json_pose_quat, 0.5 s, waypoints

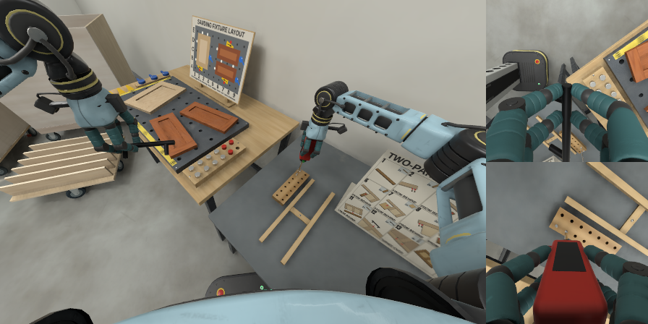R 538 -306 198, -2 0 -100, -94 33 2, 35, tips 19 -25 130, 19 26 130, -19 25 131, -19 -26 131. L 433 240 386, 0 0 -100, 100 2 0, 5, tips 19 10 130, 19 -11 130, -19 -11 130, -19 10 130. Base. Camera 131 -8 664, 62 -6 -78, -10 -99 0
{"right": {"position": [0.538, -0.306, 0.198], "rotation": [0.009, 0.579, -0.815, -0.008], "gripper": 0.035, "thumb": [0.019, -0.025, 0.130], "index": [0.019, 0.026, 0.130], "middle": [-0.019, 0.025, 0.131], "ring": [-0.019, -0.026, 0.131]}, "left": {"position": [0.433, 0.240, 0.386], "rotation": [0.000, -0.701, -0.713, 0.000], "gripper": 0.005, "thumb": [0.019, 0.010, 0.130], "index": [0.019, -0.011, 0.130], "middle": [-0.019, -0.011, 0.130], "ring": [-0.019, 0.010, 0.130]}, "base": [0.000, 0.000, 0.000]}

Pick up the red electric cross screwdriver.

{"right": {"position": [0.537, -0.306, 0.185], "rotation": [0.007, 0.579, -0.815, -0.008], "gripper": 0.020, "thumb": [0.019, 0.001, 0.121], "index": [0.019, -0.016, 0.106], "middle": [-0.019, -0.017, 0.107], "ring": [-0.019, 0.016, 0.108]}, "left": {"position": [0.432, 0.241, 0.386], "gripper": 0.001, "thumb": [0.019, -0.013, 0.118], "index": [0.019, 0.027, 0.102], "middle": [-0.019, 0.028, 0.099], "ring": [-0.019, -0.027, 0.102]}}
